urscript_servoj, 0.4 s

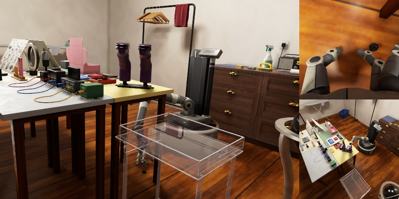R joints 27 69 39 91 -19 45 -30, 609 156 56, -12 54 -83, 96 28 5, 47, tips 0 -36 176, 30 125 157, 0 34 178, -30 125 157. Torso joints 63. Base. Camera 1716 1571 1017, -59 -77 -23, -80 59 6
servoj([0.4776, 1.2011, 0.6817, 1.5884, -0.3320, 0.7772, -0.5163])
rq_move(176)
set_thumb([0.000, -0.036, 0.176])
set_index([0.030, 0.125, 0.157])
set_middle([0.000, 0.034, 0.178])
set_ring([-0.030, 0.125, 0.157])
set_torso([0.063])
set_base([0.000, 0.000, 0.0000])

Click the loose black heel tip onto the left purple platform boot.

servoj([0.2490, 1.0472, 0.5360, 1.6195, -0.4498, 0.7195, -0.3003])
rq_move(175)
set_thumb([0.000, -0.037, 0.176])
set_middle([0.000, 0.034, 0.177])
set_ring([-0.030, 0.126, 0.156])
set_base([0.000, 0.000, 0.0001])
